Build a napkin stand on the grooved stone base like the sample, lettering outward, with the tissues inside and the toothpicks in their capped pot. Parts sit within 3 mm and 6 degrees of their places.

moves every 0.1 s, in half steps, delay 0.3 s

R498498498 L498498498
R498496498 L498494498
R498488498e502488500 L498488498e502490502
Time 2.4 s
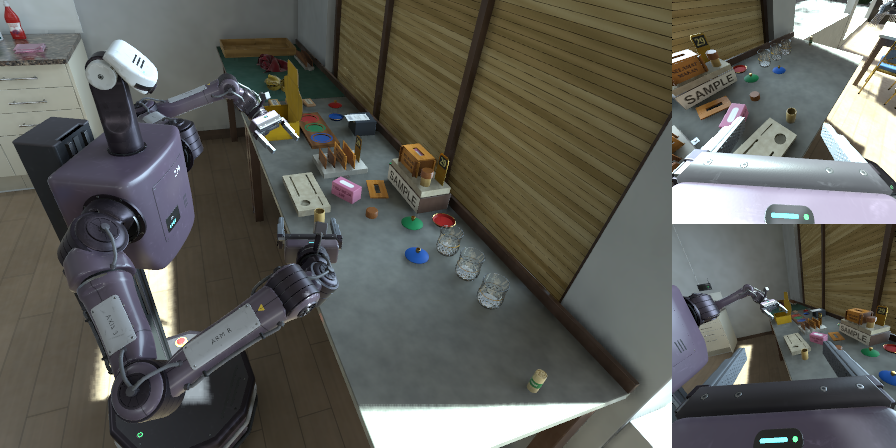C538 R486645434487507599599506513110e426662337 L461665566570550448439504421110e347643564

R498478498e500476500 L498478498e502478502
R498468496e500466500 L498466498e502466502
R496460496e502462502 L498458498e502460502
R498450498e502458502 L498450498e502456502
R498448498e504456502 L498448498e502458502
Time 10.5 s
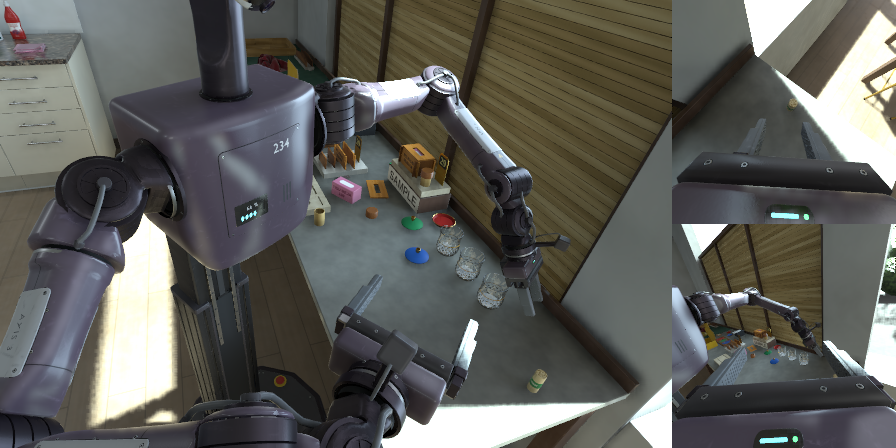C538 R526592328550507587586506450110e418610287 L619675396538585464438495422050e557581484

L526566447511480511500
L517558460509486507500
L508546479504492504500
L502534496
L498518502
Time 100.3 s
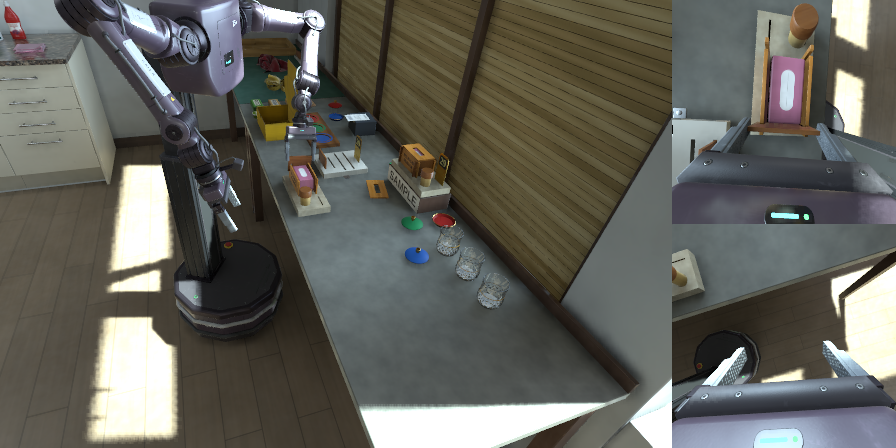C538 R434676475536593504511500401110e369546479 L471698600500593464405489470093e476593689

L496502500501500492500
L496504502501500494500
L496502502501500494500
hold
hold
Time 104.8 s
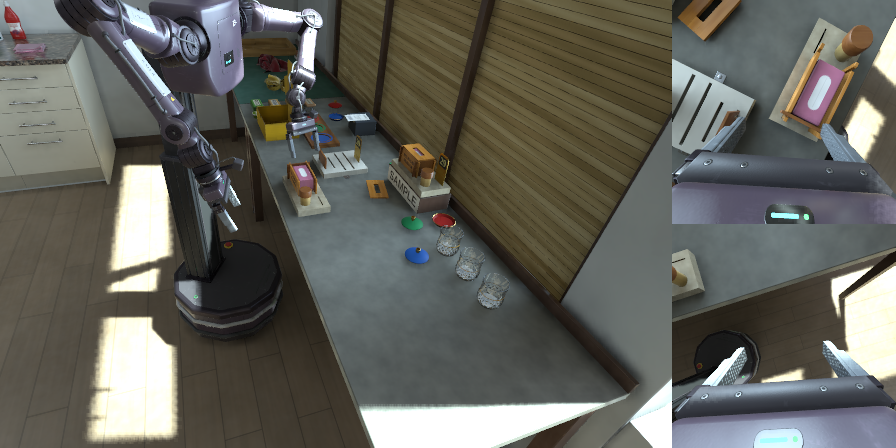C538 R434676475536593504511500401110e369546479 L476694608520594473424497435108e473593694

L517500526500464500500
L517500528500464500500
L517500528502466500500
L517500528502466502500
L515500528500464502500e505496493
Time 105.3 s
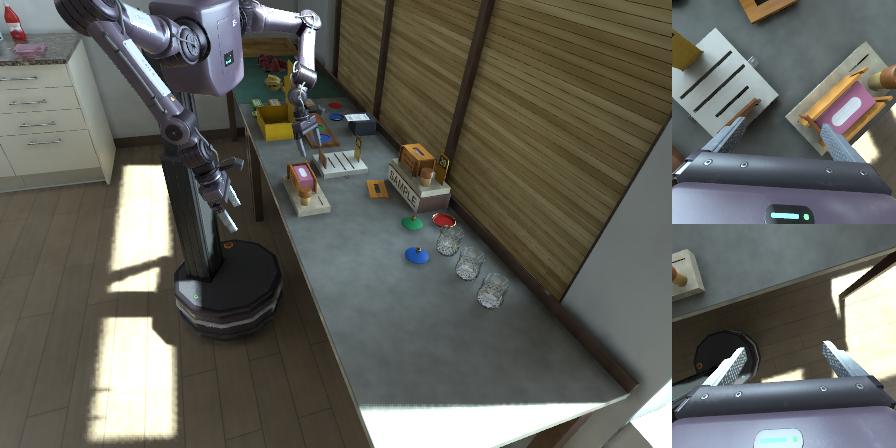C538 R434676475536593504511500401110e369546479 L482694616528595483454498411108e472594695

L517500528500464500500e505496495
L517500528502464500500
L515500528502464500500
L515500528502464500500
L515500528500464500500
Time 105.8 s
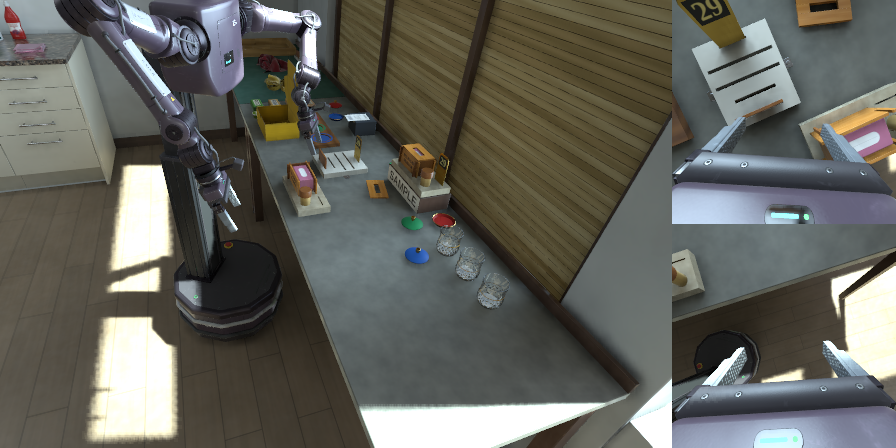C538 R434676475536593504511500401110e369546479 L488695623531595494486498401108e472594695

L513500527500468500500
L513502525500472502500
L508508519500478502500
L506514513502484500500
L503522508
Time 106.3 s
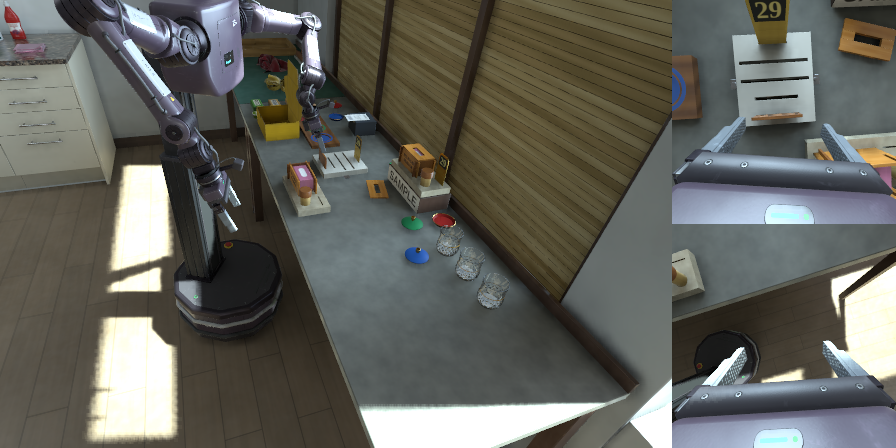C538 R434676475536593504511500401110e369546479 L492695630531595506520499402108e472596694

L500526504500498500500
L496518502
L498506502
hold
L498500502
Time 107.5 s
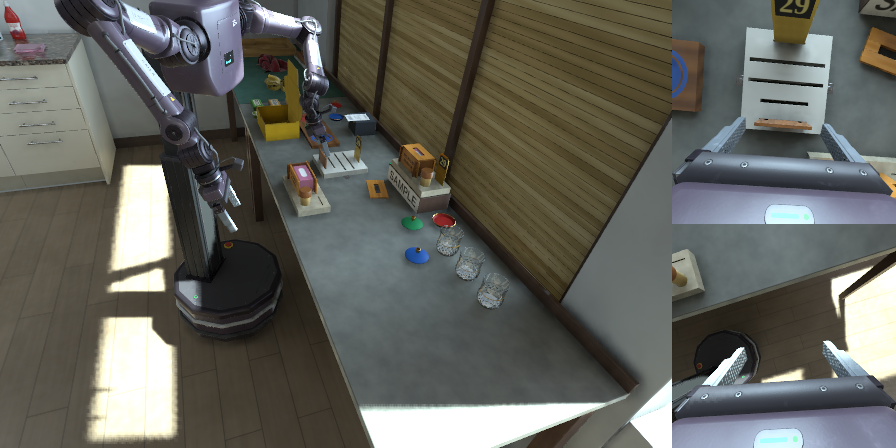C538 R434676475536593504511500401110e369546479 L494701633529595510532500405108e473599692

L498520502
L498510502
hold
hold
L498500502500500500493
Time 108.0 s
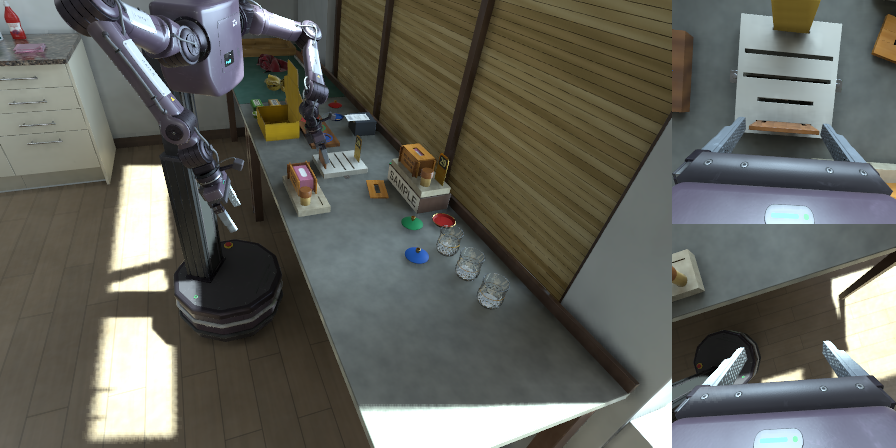C538 R434676475536593504511500401110e369546479 L494710633529595510532500405108e472603691

hold
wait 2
L498498502500500498493
hold
L498500502500500500493
hold
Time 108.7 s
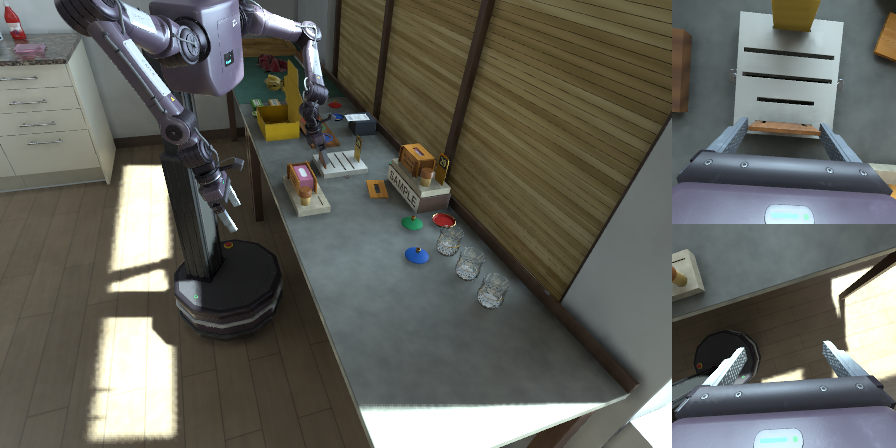C538 R434676475536593504511500401110e369546479 L494710633529595510532500405101e472603690

hold
hold
L498482502500500500493
L498460502500500500504e504480504
L498438502e505470505
L498424500e503468510
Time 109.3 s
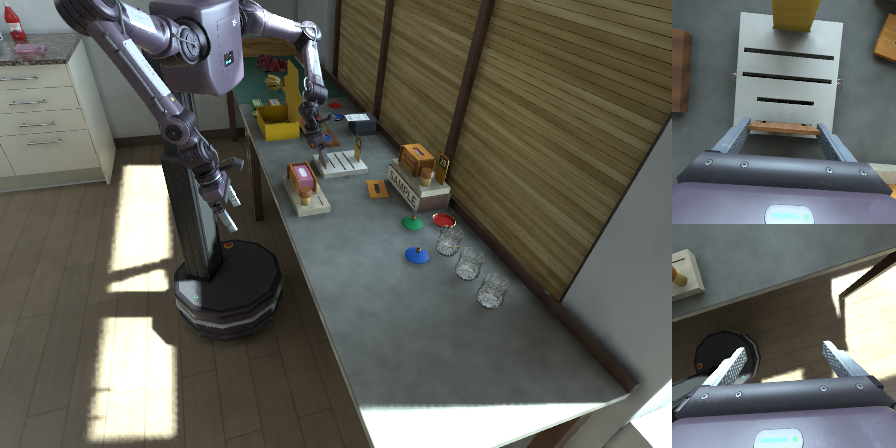C538 R434676475536593504511500401110e369546479 L494710633529595510532500405093e472603690

L499424494500504500500e505468505
L500436486500510500500
L503458473500518500500
L505478461500526500500
L507488453500532500500
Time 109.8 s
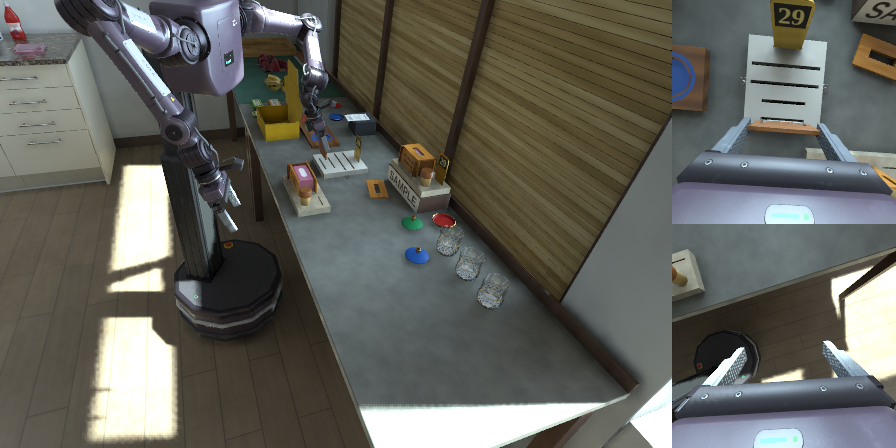C538 R434676475536593504511500401110e369546479 L494694632530595510531500405093e473595693

L504492447500534500500
L500494446500536500500
L496494446498536498500
L492492451498536498500
L488492453500536500500
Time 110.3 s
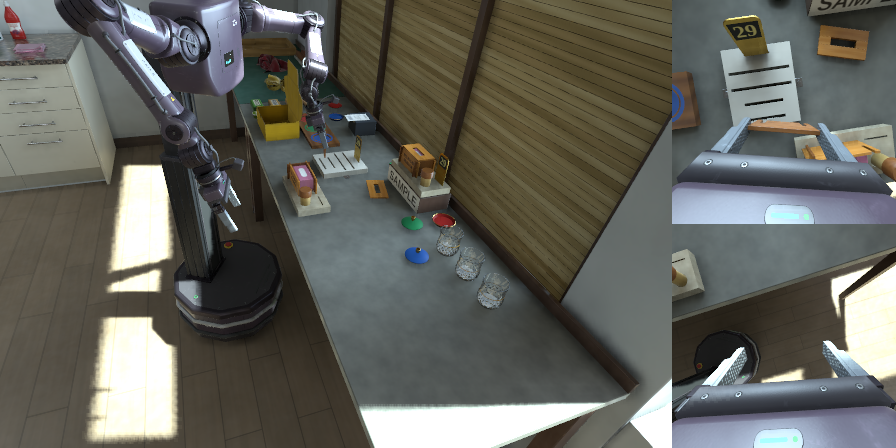C538 R434676475536593504511500401110e369546479 L495687621531595502506501400093e476593688

L484494454500536500500
L482494454500536500500e513490476
L481494456500536500500
L483492456498536500500
L481494456498536500500
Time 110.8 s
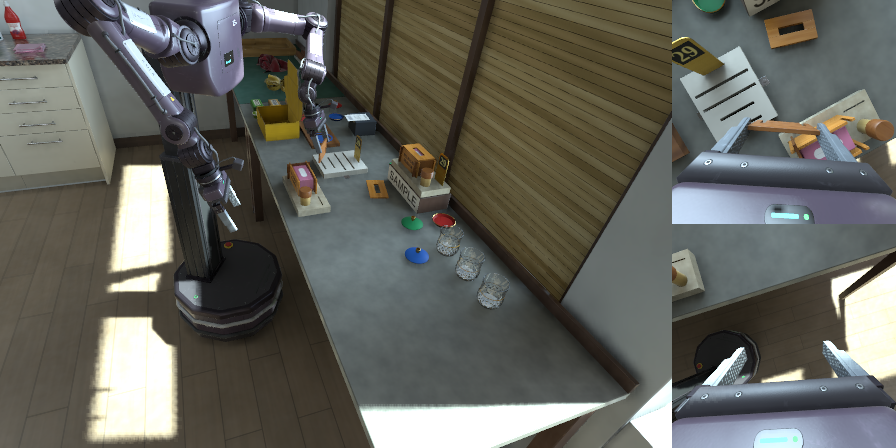C538 R434676475536593504511500401110e369546479 L494686608530595493475501403093e479593682

L481492456500536500500
L481494456500536500500
L480494454500536500500
L481492456500536500500
L481492456498536500500
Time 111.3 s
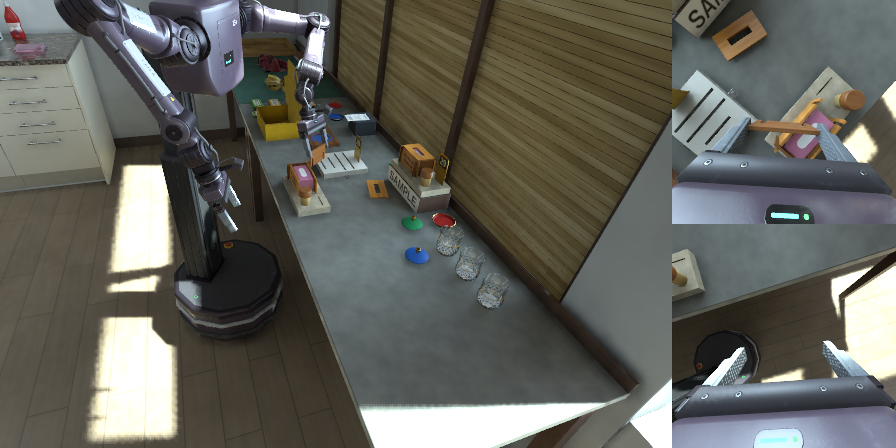C538 R434676475536593504511500401110e369546479 L488684593525595482440500420093e482591675

L479492456498536500500
L481492458500536500500
L483492462500534500500
L482496466498530500500
L487504475498522500500
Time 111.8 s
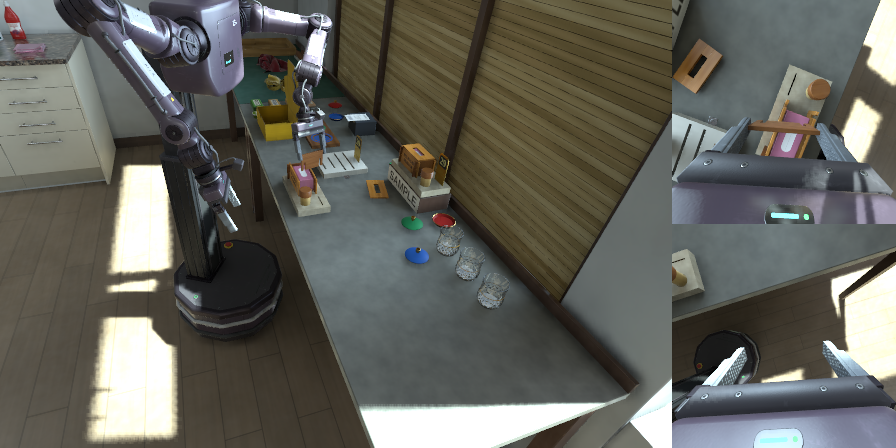C538 R434676475536593504511500401110e369546479 L483683580517595474416500446093e484591668

L490514485500514500500
L493522493
L496526500500502500500
L500518504
hold
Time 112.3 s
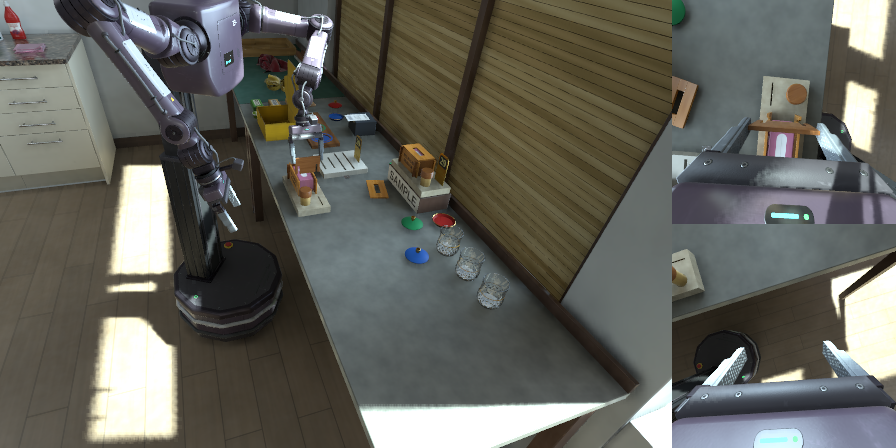C538 R434676475536593504511500401110e369546479 L480683571510595470405500468093e485591661

L498498502
hold
hold
hold
hold
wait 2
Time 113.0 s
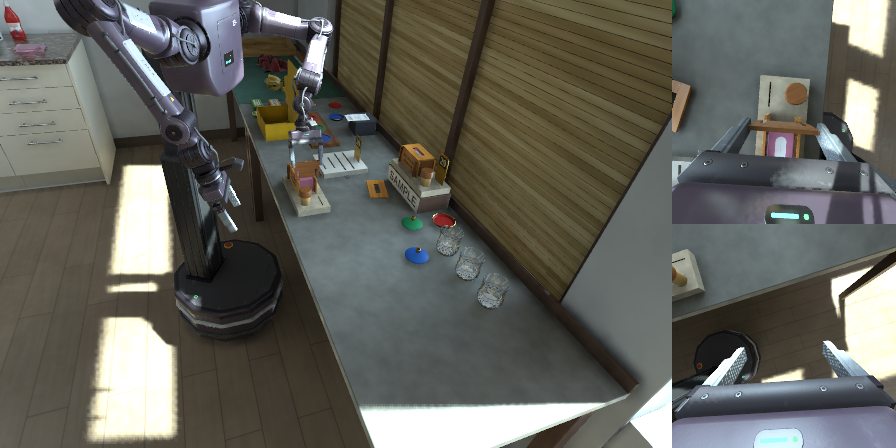C538 R434676475536593504511500401110e369546479 L480687571510595470405500469093e485593660

hold
hold
L498498502
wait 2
L498500504
L498506504
L496516504
L498524502
L498532502
L498534504
L498526502498502498500
L500518502
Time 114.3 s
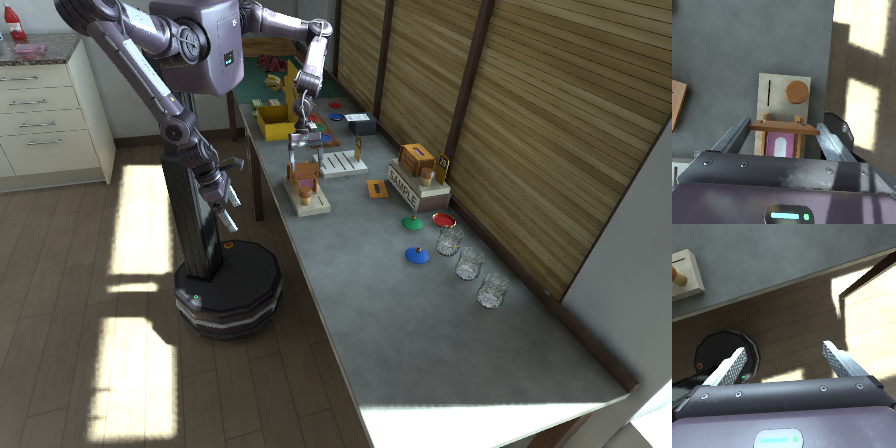C538 R434676475536593504511500401110e369546479 L479690571510595470405500469093e484595660

L498514502500500500500
L498512502e501500490
hold
hold
hold
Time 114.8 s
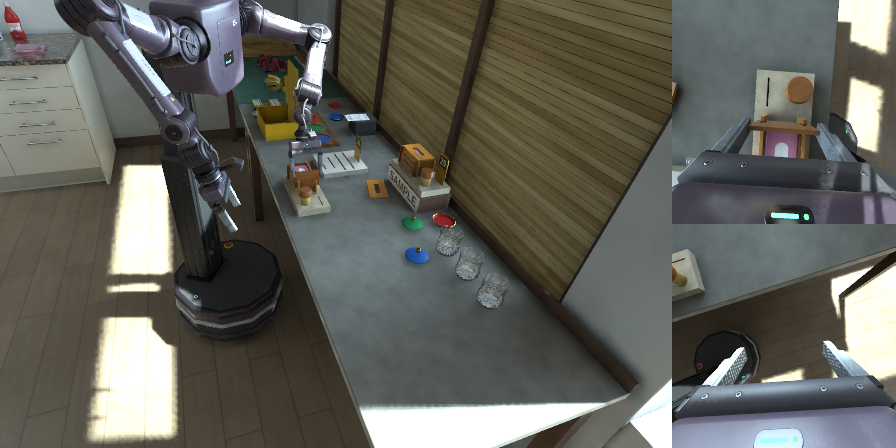C538 R434676475536593504511500401110e369546479 L480697571510595470405500469093e484599659

L498508502
L498520502
L498524502
L500522502
L498518502
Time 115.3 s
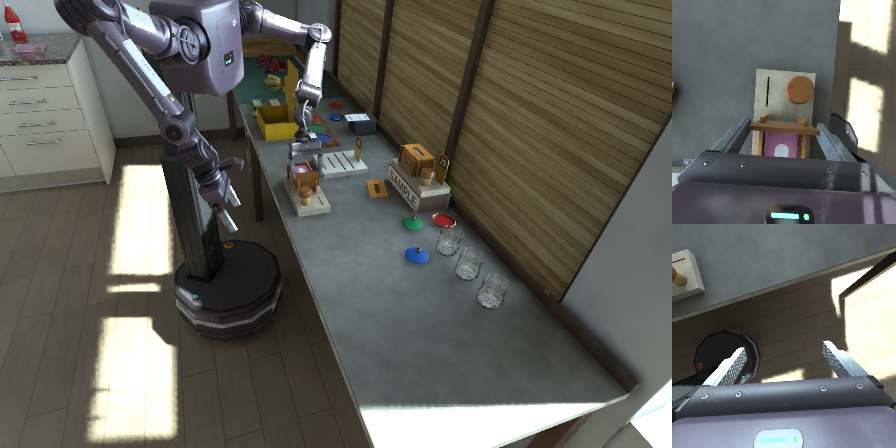C538 R434676475536593504511500401110e369546479 L480699571510595470405500469093e484598658

L498512502
L498504502
hold
hold
L498500502500500500515
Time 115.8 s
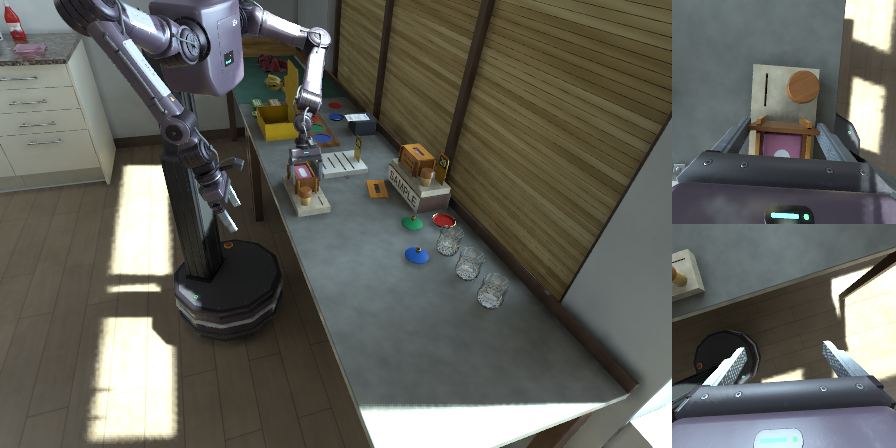C538 R434676475536593504511500401110e369546479 L480705571510595470405500469093e483602657

hold
L498498502
hold
hold
hold
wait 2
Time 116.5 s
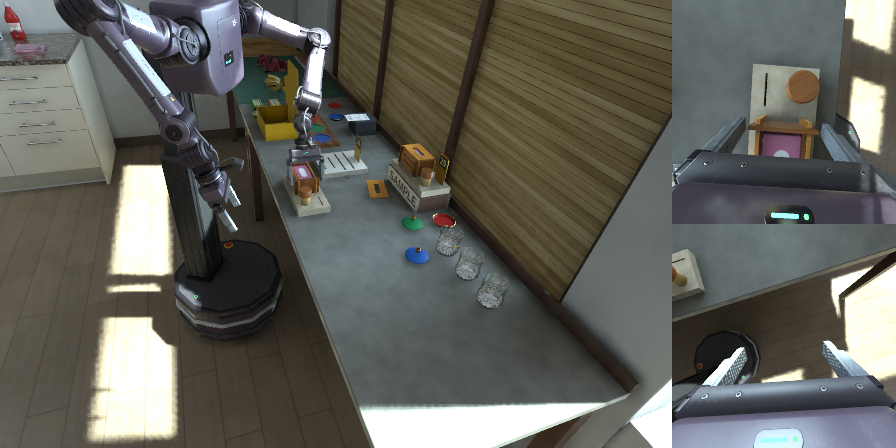C538 R434676475536593504511500401110e369546479 L480705571510595470405500469108e483602657

L498482502
L498462502
L500450504
L501448508500500500493
L513460523
L525476539
L541484560
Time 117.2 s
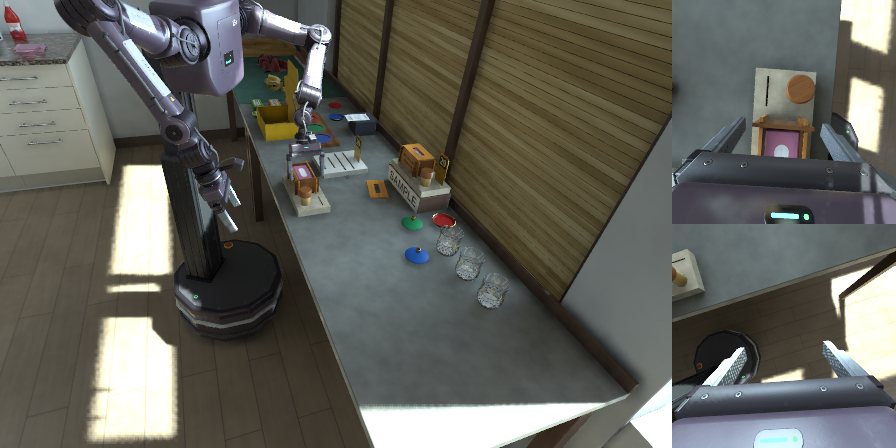C538 R434676475536593504511500401110e369546479 L480698571510595470405500469108e484598659

L551484577498500500500
L558484586498500500493
L559484588
L560482586500500498493
L560484586e477474557
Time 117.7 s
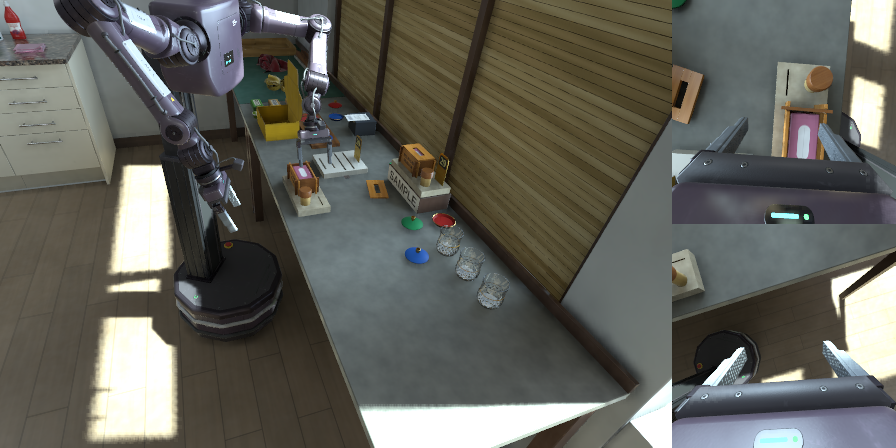C538 R434676474536593504511500401110e369546479 L487691581510595470405500469101e483592673

L559484588498500500493e474474553
L559484588498498500500
L561484588500498500493
L561484588
L561482588500500498493
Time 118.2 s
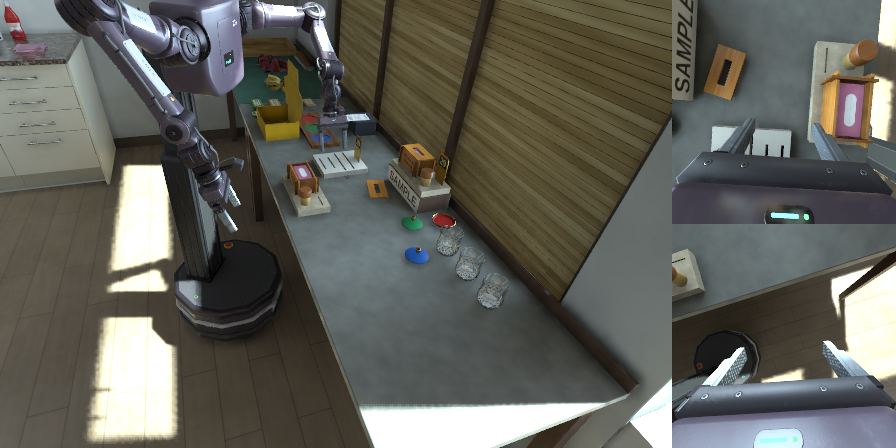C538 R434676475536593504511500401110e369546479 L506687607510594469405500469080e476585691

L558484586498500498500
L556484580498500500493
L549486575
L537496558500498500493
L527508539
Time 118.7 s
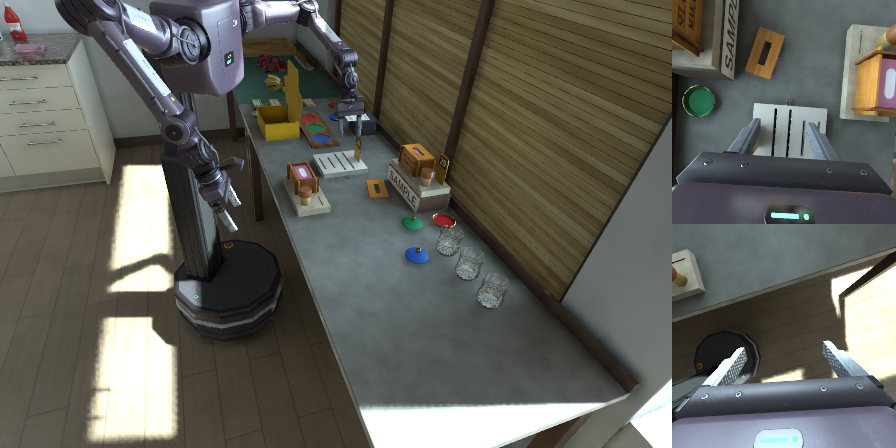C538 R434676475536593504511500401110e369546479 L523682631511594468405500468066e469582702

L515520522500500498493
L503526508
L498518502502500500493
hold
L498500500500500500493
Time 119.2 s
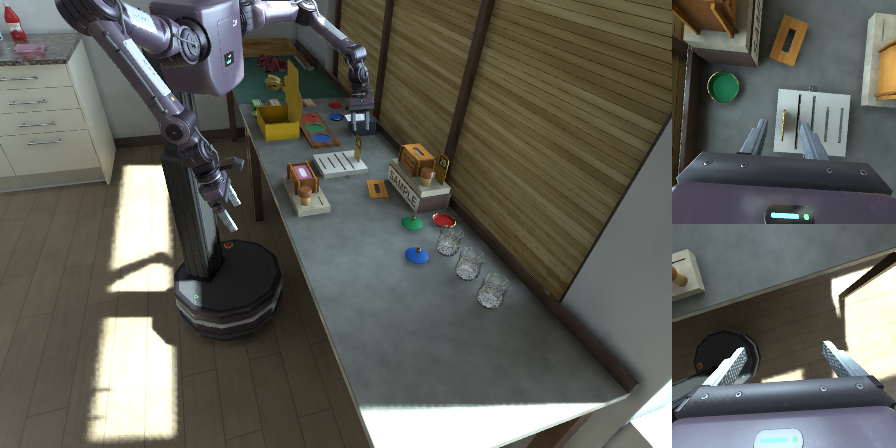C538 R434676475536593504511500401110e369546479 L533683645511594467405500468045e468582703

hold
L498498500500500500493
L498498500
hold
hold
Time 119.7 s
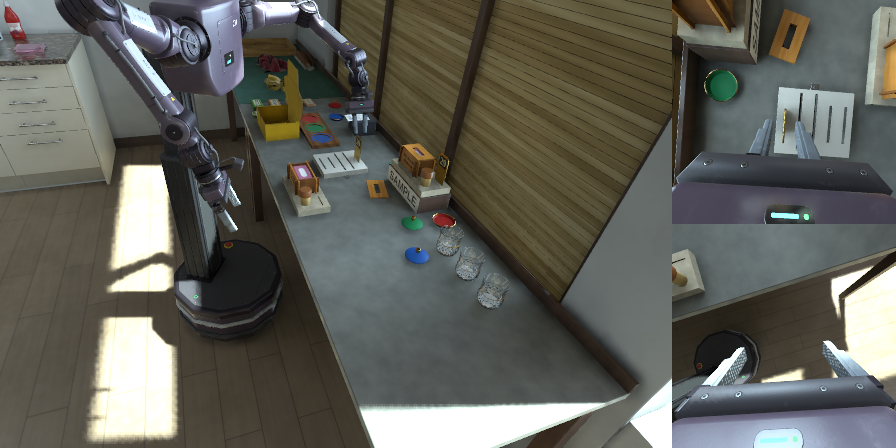C538 R434676475536593504511500401110e369546479 L533686645511594468405500468031e468583702

L496512500
L494524501
L494534501498500500497
L498536500
L498532500e510510485
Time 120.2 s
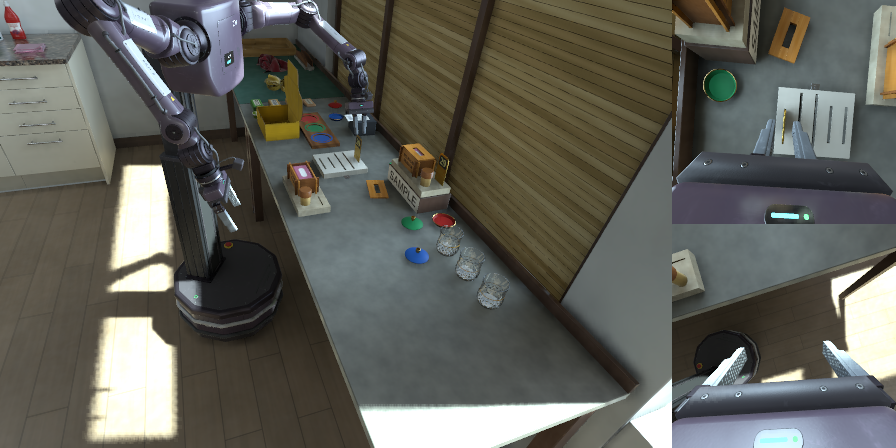C538 R434676475536593504511500401110e369546479 L532687645511594468405500468024e469584701

L498524502
hold
L496502500
L498498500500498498479
hold
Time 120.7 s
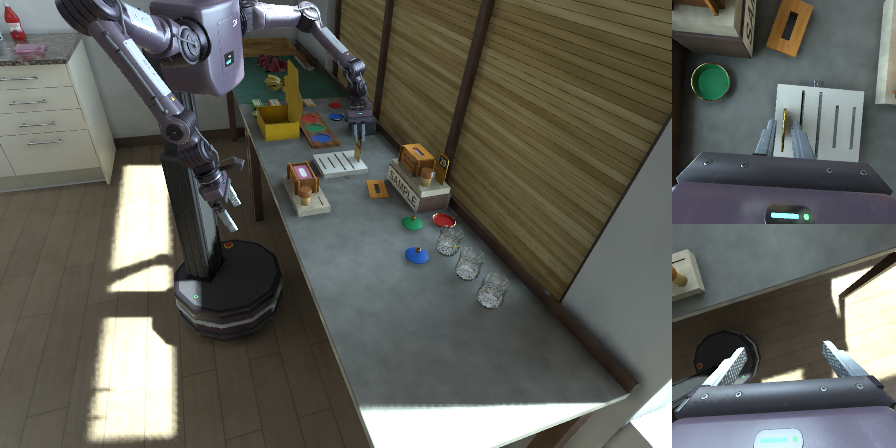C538 R434676475536593504511500401110e369546479 L532696645510594467405499468021e470587699

L498498502500500500500
hold
hold
hold
L498482502
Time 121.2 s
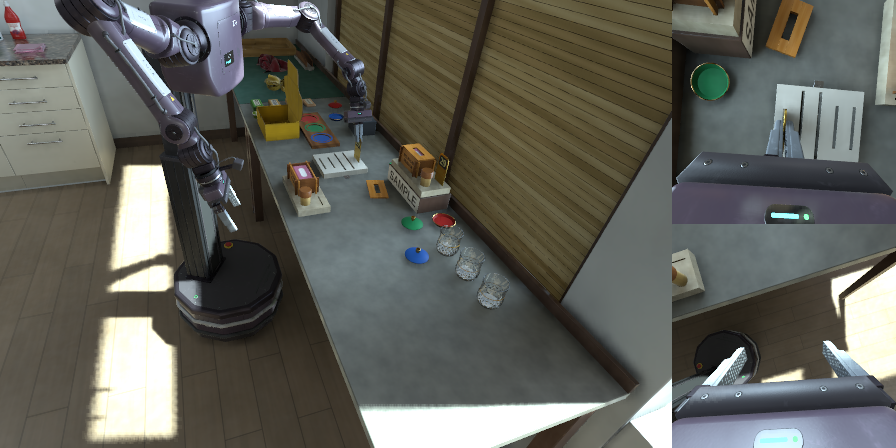C538 R434676475536593504511500401110e369546479 L532696644511594467405499468003e470587699

L498462502
L498438500
L498422502
L496418500498500500500
L496422500
L498440500
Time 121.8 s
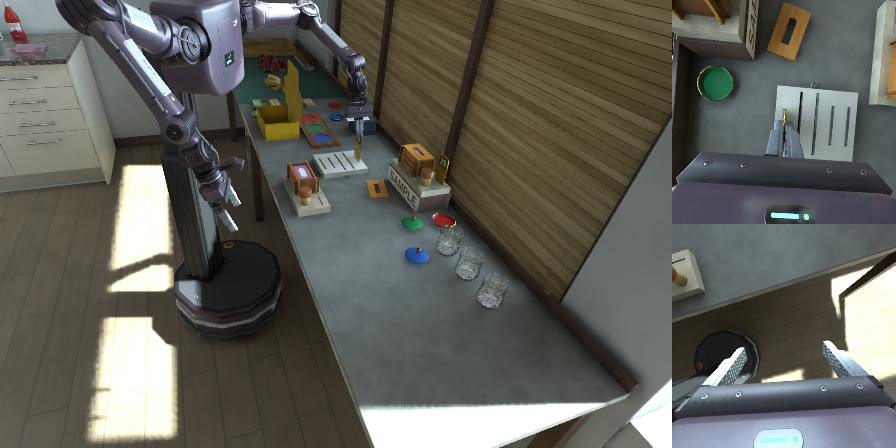C538 R434676475536593504511500401110e369546479 L532689645511594467405500468003e468584701

L500460500
L498480500
hold
hold
L498498502
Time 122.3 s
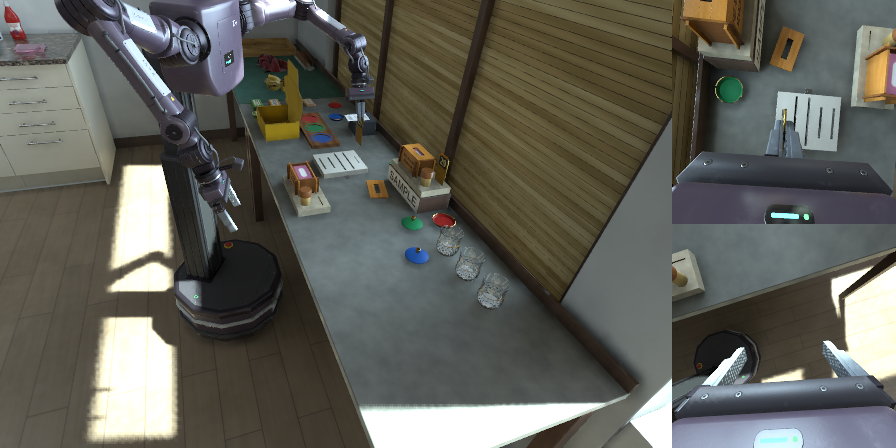C538 R434676475536593504511500401110e369546479 L532672645511594466405500468003e465577705

B500500499
B499500492
B498502480
B496504465
B495506452
B494507441
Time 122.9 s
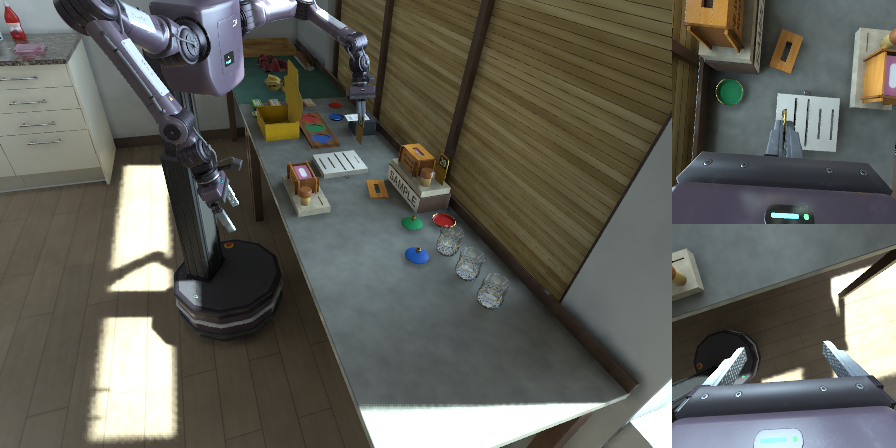C538 R432676474536593503510500400110e368546479 L532671642510594466405499469003e465577705

B493507434
B492508430
B492508429
B493508430
B493508435
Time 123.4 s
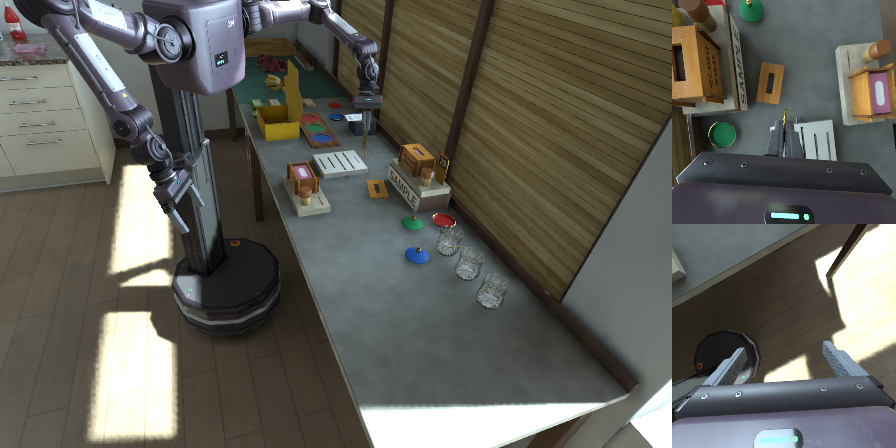C538 R401675471536593496489500401110e343546488 L535670614503594465401499490003e482577691

B494507442
B495505453
B496504466
B498502480
hold
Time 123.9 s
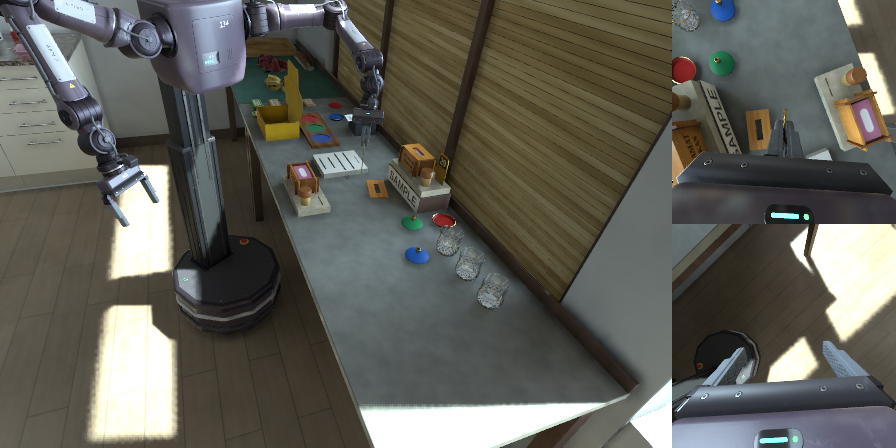C538 R369676474534593488466500406110e313546507 L531670583495594465401499513003e498577668

hold
hold
hold
hold
hold
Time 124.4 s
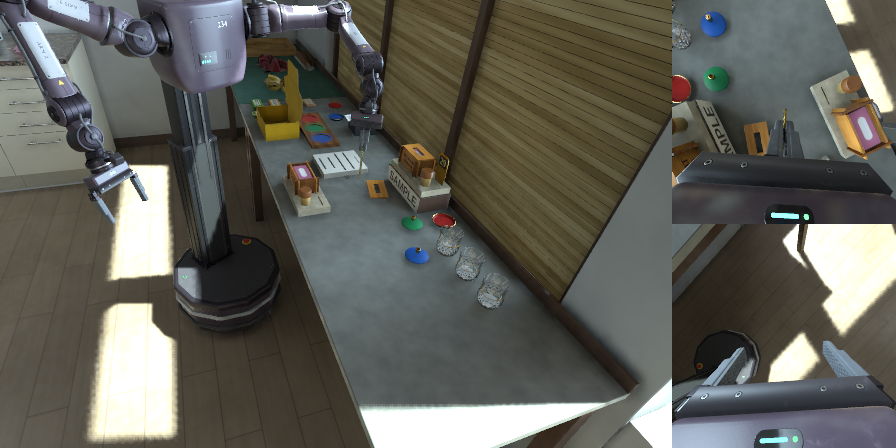C538 R359676477533593486460500408110e306546513 L529671574492594466402499520003e502577661

hold
hold
L483504496498494500500
L465510490496486500500
L444516484496478498500
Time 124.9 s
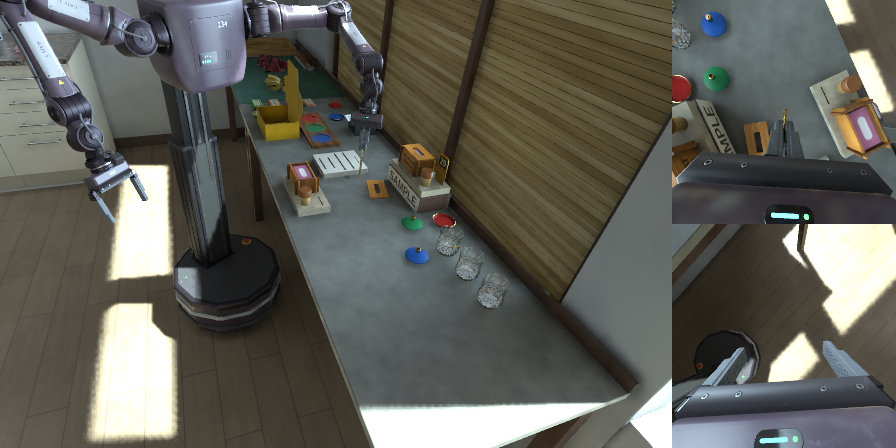C538 R359676477533593486460500408110e306546513 L529670575493594465402499520003e502577661

L427522476494470499500
L414528472494466499500
L412528470492464499500
L414528470492466501500
L418528473494468501500
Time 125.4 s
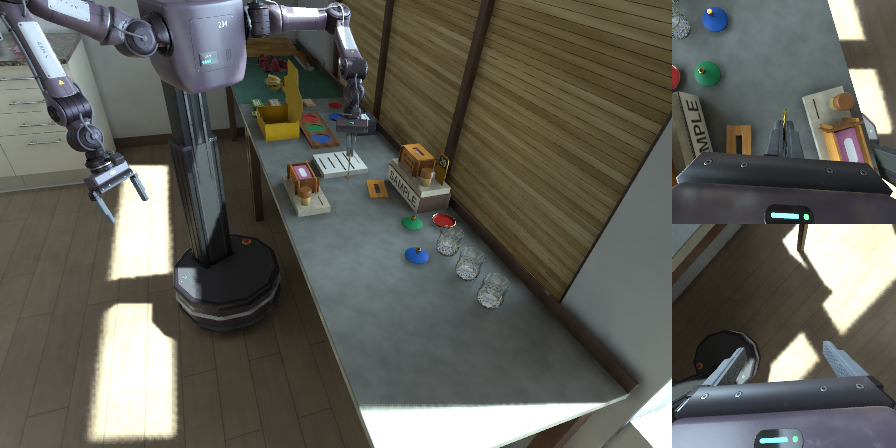C538 R359676477533593486460500408110e306546513 L516675570501592461400501500003e501580664

L433528480494474501500e508516465
L452528488494480501500e504516467
L475530495
L490530501500498500500
L498518504
